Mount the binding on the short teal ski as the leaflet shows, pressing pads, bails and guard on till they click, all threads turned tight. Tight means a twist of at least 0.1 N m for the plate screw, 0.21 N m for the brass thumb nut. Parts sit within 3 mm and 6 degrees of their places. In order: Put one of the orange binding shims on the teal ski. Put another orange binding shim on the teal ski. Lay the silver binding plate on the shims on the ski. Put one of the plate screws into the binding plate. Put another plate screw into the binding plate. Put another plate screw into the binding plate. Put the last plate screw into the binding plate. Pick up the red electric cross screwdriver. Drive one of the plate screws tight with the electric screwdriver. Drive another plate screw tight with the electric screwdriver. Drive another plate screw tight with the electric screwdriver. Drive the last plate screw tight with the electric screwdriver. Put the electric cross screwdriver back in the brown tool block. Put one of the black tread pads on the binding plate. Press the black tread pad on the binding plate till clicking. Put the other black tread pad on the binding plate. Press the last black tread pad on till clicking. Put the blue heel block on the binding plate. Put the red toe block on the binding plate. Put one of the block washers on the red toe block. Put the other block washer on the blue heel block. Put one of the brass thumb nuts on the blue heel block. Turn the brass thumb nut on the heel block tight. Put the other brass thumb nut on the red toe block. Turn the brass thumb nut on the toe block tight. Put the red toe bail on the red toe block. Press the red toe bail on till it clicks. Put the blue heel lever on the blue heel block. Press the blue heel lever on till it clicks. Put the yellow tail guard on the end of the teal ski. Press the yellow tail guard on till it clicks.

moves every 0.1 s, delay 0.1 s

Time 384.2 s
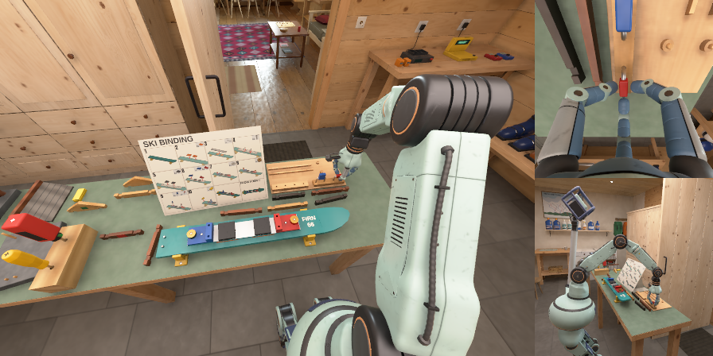C551 R581653380500600500538500593022t500482647i517510646m484510646e565537313 E491552

Rt500505500i496498500m504497500
Rt500505500i496498500m500499500
Rt500501499i499499499m502499499
Rt500506496i492495495m509495495
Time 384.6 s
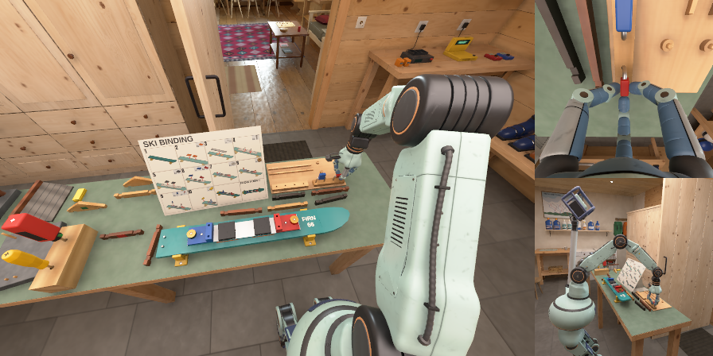C551 R581652380500600500538500593014t500487647i513508647m486508647e565537313 E491552

Rt500511493i486491491m516491491
Rt500511494i487492492m514492492
Rt500510495i488492493m512492493
Rm511493494
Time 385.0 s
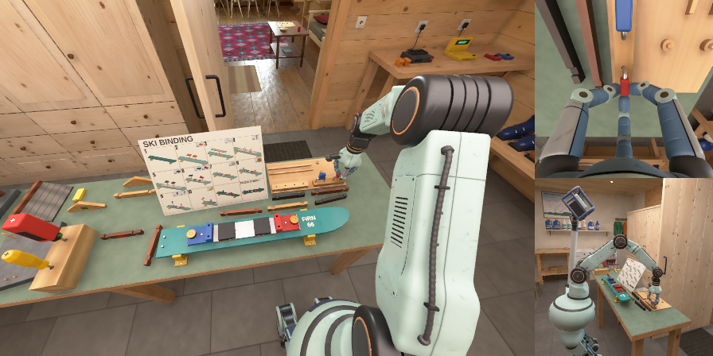C551 R581653380500600500538500593011t500488646i512507646m489507646e565537313 E491552

hold
hold
R499498500
R499495500
R500486500
